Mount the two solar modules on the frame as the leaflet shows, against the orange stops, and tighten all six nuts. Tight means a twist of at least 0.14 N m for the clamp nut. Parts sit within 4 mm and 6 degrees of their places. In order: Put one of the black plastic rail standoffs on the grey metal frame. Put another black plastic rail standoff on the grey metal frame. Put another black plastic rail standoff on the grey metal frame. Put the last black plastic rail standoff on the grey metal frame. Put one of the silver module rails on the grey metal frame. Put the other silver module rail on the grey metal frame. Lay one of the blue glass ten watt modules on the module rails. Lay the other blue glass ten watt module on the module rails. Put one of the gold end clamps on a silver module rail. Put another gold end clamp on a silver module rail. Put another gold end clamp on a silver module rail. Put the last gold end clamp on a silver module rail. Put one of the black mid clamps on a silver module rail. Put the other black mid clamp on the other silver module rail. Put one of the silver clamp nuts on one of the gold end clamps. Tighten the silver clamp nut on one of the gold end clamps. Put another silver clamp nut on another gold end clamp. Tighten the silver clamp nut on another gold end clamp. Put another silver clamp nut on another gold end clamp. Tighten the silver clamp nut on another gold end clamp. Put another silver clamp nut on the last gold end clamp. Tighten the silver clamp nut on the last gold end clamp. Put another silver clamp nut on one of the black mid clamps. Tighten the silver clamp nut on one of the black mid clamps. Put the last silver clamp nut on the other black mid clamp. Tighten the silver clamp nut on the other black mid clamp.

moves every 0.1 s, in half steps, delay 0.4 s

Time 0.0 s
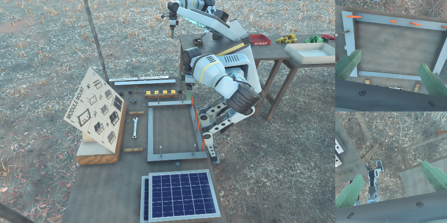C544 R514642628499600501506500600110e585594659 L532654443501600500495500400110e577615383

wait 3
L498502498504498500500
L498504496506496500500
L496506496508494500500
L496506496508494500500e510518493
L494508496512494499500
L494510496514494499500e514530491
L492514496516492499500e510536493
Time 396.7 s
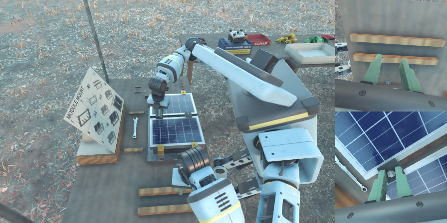C544 R490684430499600500597501477022e538610487 L521670314500600500401500510034e558640251

R500500502500388500500
R500498500500386500500
R500500500500386498500e498512502
R500502500500388500500
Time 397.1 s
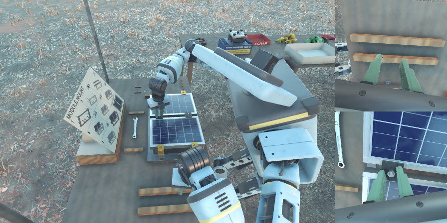C544 R490684430499600500585501552021e538613489 L521670314500600500401500510034e558640251

R500500500500388500500
R500498500500388500500e500508504
R500500500500388500500
R500500500500388500500
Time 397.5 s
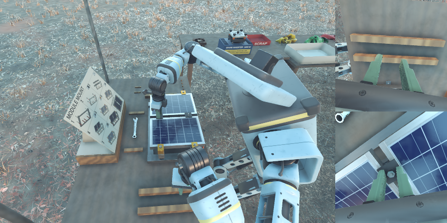C544 R490684430499600500519500598021e537616490 L521670314500600500401500510034e558641251

R500502500502388500500e498510500
R500500500500386500500
R500498500500402500479
R500502502500480500500e498498500
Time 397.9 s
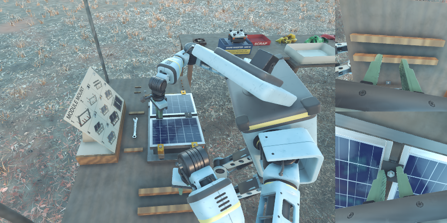C544 R490683430499600500440500580021e537618491 L521670314500600500401500510034e558640251

R500500500500564500500
R500500500500606500500
R500500500500614500500e500488494
R498500500500614500500
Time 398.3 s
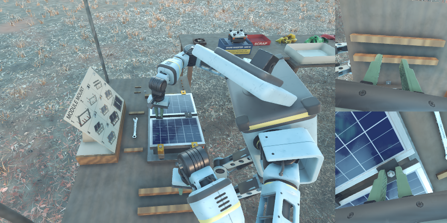C544 R490683430499600500402499521013e537621491 L521670314500600500401500510034e558640251

R498500500500612500500e500486494
R498500500500614500500
R498500500500612500500
R498500500500612502500e502484496
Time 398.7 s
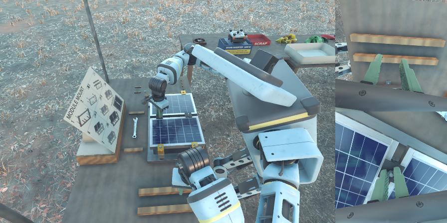C544 R490683430499600500442500582012e537619491 L521670314500600500401500510034e558640251

R498500502500612502500
R498500502500614500500
R500500500500496500500e500500500
hold
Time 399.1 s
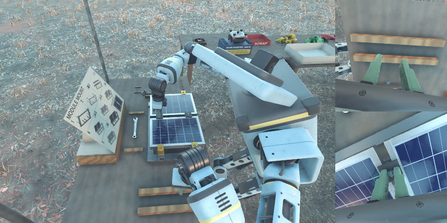C544 R490684430500600500522500598012e537617490 L521670314500600500401500510034e558640251

hold
hold
hold
R500500500500512500500
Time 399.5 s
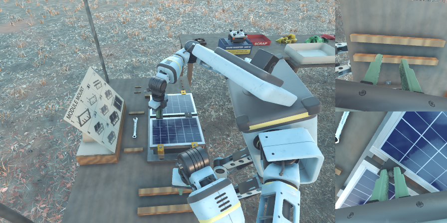C544 R490684430499600500553501585012e538615490 L521670314500600500401500510034e559640251

R500500500500522500500
R500500500500518500500
hold
R500500500500504500500
